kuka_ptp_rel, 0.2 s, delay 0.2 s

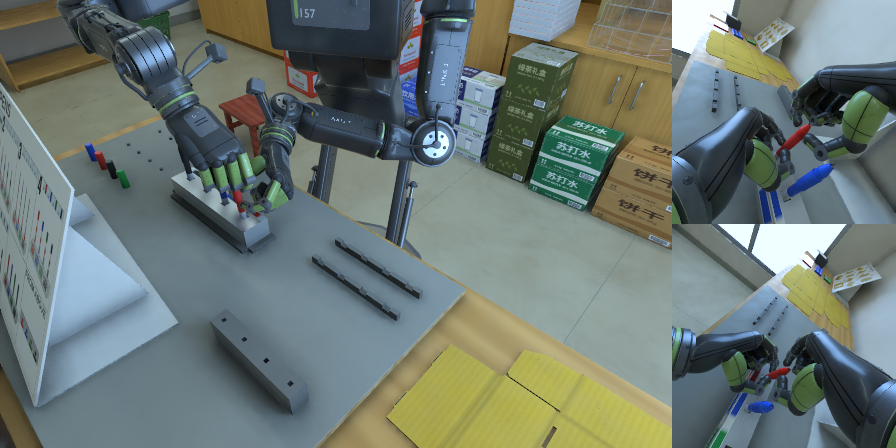R joints 80 35 -82 95 90 -56 -9, 493 -35 939, -5 2 -100, 39 92 0, 6, tips 17 32 107, 18 63 108, 6 43 74, -10 41 65, -21 39 59. L joints 25 5 -66 104 -44 -89 146, 495 -34 898, 81 -44 -39, -48 -88 0, 1, tips 18 -35 106, 19 -56 108, 7 -45 62, -10 -43 55, -22 -42 51. Torso joints 413. Base. Camera 981 314 1361, -71 -26 -66, -32 95 -3

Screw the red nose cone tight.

R: PTP_REL {A1 -0.12, A2 -7.04, A3 2.44, A4 -12.55, A5 7.31, A6 -14.20, A7 -24.37}
R: GRIP(7.0)
L: GRIP(0.0)
L: SET_thumb({thumb_x -0.8, thumb_y -1.1, thumb_z -1.1})
L: SET_index({index_x 0.2, index_y 1.0, index_z -1.1})
